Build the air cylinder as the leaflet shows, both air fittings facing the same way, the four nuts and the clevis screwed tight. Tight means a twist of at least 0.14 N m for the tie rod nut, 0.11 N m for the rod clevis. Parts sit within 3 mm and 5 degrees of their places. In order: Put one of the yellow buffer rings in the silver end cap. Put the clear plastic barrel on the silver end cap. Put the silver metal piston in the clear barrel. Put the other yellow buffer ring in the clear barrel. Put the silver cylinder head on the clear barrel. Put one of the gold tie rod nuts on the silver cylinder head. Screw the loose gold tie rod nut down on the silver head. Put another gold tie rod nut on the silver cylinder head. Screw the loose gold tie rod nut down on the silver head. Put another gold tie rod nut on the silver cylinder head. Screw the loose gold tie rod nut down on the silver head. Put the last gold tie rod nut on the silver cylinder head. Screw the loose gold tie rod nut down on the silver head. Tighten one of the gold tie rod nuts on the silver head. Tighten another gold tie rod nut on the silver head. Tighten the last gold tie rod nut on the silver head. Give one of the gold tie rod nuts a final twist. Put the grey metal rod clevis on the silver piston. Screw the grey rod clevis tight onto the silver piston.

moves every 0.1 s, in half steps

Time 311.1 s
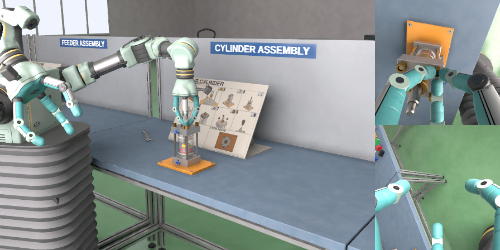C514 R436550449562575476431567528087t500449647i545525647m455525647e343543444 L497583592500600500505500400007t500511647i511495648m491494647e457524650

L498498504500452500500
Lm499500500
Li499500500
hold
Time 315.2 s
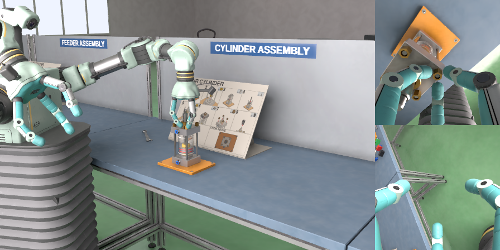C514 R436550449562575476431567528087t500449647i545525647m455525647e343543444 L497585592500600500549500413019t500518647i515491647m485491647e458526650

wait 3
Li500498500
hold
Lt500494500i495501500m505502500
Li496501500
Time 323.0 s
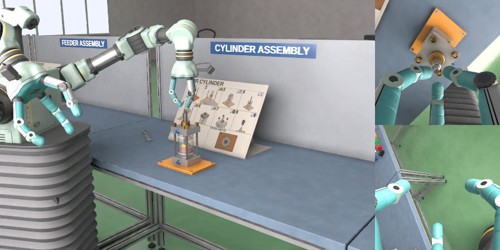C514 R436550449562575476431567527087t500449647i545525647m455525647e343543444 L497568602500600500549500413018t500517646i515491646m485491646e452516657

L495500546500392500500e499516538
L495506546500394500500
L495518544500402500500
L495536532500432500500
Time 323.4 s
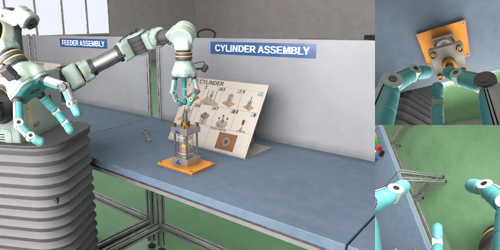C514 R436550449562575476431567528087t500449647i545525647m455525647e343543444 L496569609500600500588500453019t500517646i515491646m485491646e452518664

L498554516500466500500
L498566506
L500564502500498500500
L498544502
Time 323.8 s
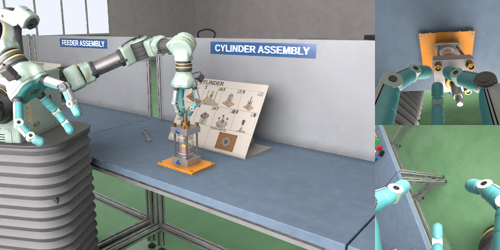C514 R436550449562575476431567528087t500449647i545525647m455525647e343543444 L496579612500600500597500474019t500517646i515491646m485491646e453525668

hold
hold
hold
L498498502
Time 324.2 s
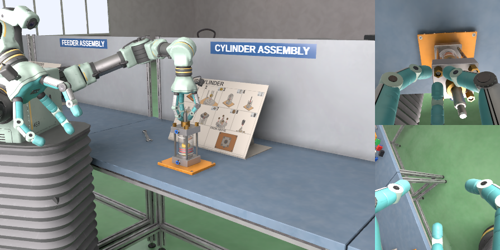C514 R436550449562575476431567527087t500449647i545525647m455525647e343543444 L496583612500600500597500474019t500517646i515491646m485491646e454527668

L498500502500496500500
L500502502500478500500
L500506502500458500500
L500510502500454500500
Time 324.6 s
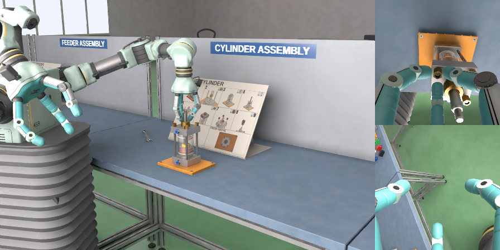C514 R436550449562575476431567528087t500449647i545525647m455525647e343543444 L496584611500600500599500490019t500517646i515491646m485491646e454527668

L498514502500460500500
L498510502500476500500
hold
hold
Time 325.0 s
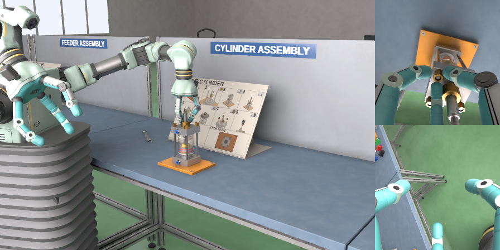C514 R436550449562575476431567527087t500449647i545525647m455525647e343543444 L496586611500600500600500504018t500517646i515491646m486490646e454529669

L500500502m498501500
hold
Lt500497500i497502500m501503500
Lt500496501i496502501m502503501
Li496502500
Lt500496500i496502500m503504500
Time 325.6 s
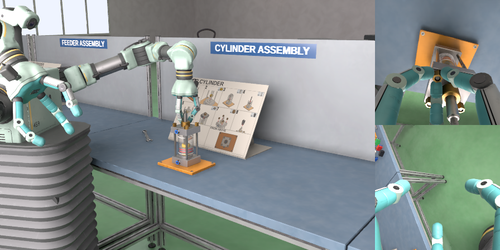C514 R436550449562575476431567528087t500449647i545525647m455525647e343543444 L496586611500600500600500504012t500514647i512493647m488491647e455529668

Lt500496498i494503497m504505497
Lt500488493i485509490m514510490
Lt500484491i480512486m519513486
Lm519512487
Lm518511488
Li482511488
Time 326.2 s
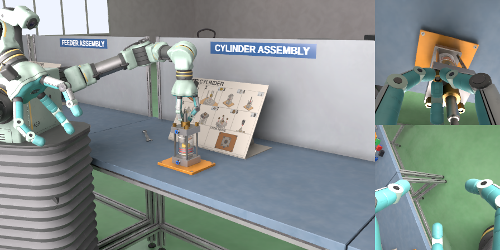C514 R436550449562575476431567527087t500449647i545525647m455525647e343543444 L496586611500600500600500504008t500512646i510494646m490493646e455529669

hold
hold
L498498502500520500500t500478486i474516479m527515479
L498500502500536500500t500475483i470519474m531518474
L498500502500534500500t500475482i470519473m531517473
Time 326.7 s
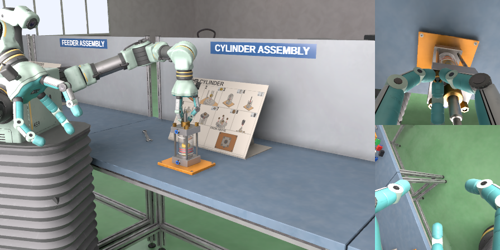C514 R436550449562575476431567527087t500449647i545525647m455525647e343543444 L496586612500600500600500491007t500511645i508493645m489495645e455529669

Lt500472479i468522468m536518467
Lt500469476i466524462m539519461
Lt500466473i464526457m542520455
hold
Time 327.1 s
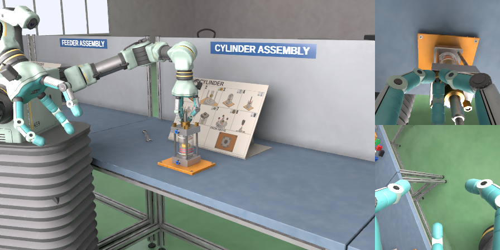C514 R436550449562575476431567527087t500449647i545525647m455525647e343543444 L496586612500600500599500487006t500511645i507492645m489495645e454529669

L496498500500506500500i464527458
L496498500500528500500
L496498500500550500500
L496498500500544500500
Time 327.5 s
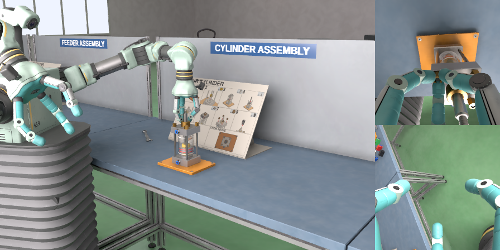C514 R436550449562575476431567527087t500449647i545525647m455525647e343543444 L496586612500600500596500474006t500511645i507492645m489495645e454528668

L496498500498526500500t499467473i465528458m543519456
hold
hold
L496496500500502500500t499467473m543518455
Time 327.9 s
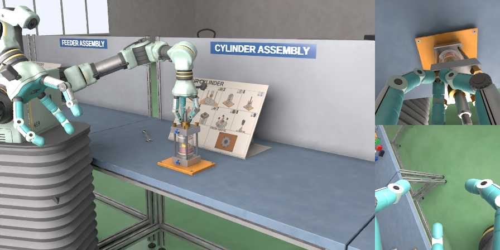C514 R436550449562575476431567527087t500449647i545525647m455525647e343543444 L497586612500600500593500463006t500511645i507492645m489495645e454528669

L496496500500504500500
L496496500500514500500
L496496500500526500500t499467473i466529457m544517455
L496496500500524500500
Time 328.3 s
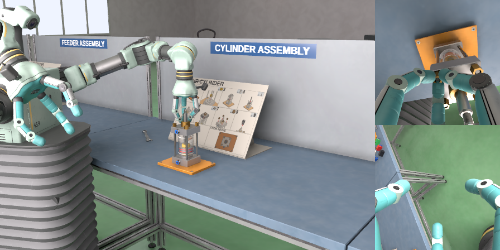C514 R436550449562575476431567527087t500449647i545525647m455525647e343543444 L497586612500600500589500455006t500511645i508492645m489495645e454528669

Lt499467474
Lt499467474i466529458
Lt499467474m544517455
Lt499467474i466530458
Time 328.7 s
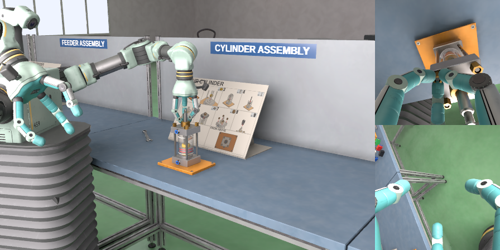C514 R436550449562575476431567527087t500449647i545525647m455525647e343543444 L497586612500600500588500452006t500511645i508493645m489494645e454528668

L496498502500504500500t499467474
L496496502500514498500t498467473i465529457
L498498502500522498500t498467473m541519456
L498498504500520500500t498467473
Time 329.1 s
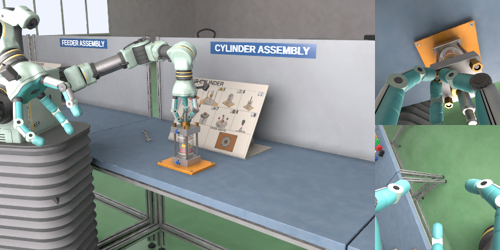C514 R436550449562575476431567528087t500449647i545525647m455525647e343543444 L496586611500600500584500446006t500511645i510495645m491493645e454528668

Lt498467473
Lt499467473
Lt499467473
Lt499467473
L498496502t499473482i469523470m533517470
Lt500490495i488509492m514506492
L498494502t500501500i501500500m500499500
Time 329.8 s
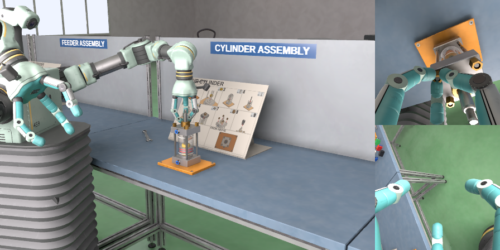C514 R436550449562575476431567527087t500449647i545525647m455525647e343543444 L496586611500600500583500444008t500512645i510494646m490493645e454527668

Lt500502500i502499500m499499500
Lt500502500m499499500
Lt500501499m500499499
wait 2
L498468502
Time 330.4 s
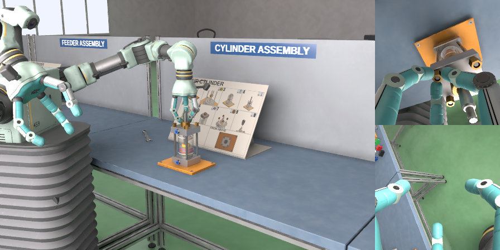C514 R436550449562575476431567527087t500449647i545525647m455525647e343543444 L496586611500600500582500443013t500515645i512493646m488491645e454527668

L498438502i500501499
L498416502i501500500
L492418498500502500500t500501501i502499501m498500501
L478434482500510500500t500502501i503498501m497500501
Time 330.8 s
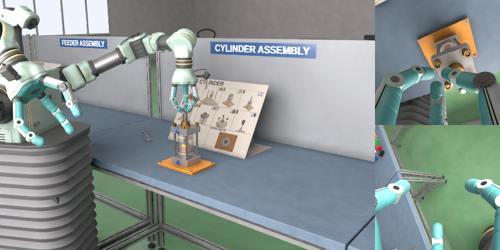C514 R436550449562575476431567528087t500449647i545525647m455525647e343543444 L496576611500600500582500443013t500515645i513493645m489491645e452520666

L461456463500520500500t500503502
L449486451500526500500t500502501m498500501
L449510449500526500500m498500501
L465536465500518500500
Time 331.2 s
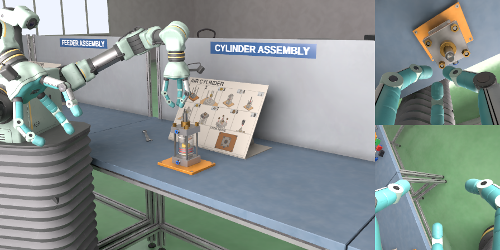C514 R436550449562575476431567528087t500449647i545525647m455525647e343543444 L489570603500600500574500432018t500517646i515492646m485491646e451517663

L482554486
L494564500
L498564504
L498542502498500500500
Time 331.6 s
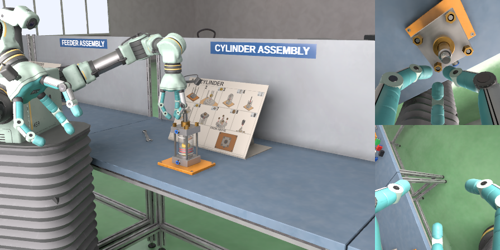C514 R436550449562575476431567528087t500449647i545525647m455525647e343543444 L487580601500600501571500429019t500517646i515492646m485492646e454523664

L498520502
hold
L498498502
hold
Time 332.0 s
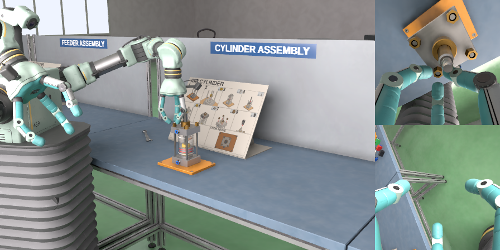C514 R436550449562575476431567528087t500449647i545525647m455525647e343543444 L487583601500600500571500429019t500517646i515492646m485492646e454525664

L500498502500504500500
L500502502500528500500
L500504502500552500500
L498510502500562500500
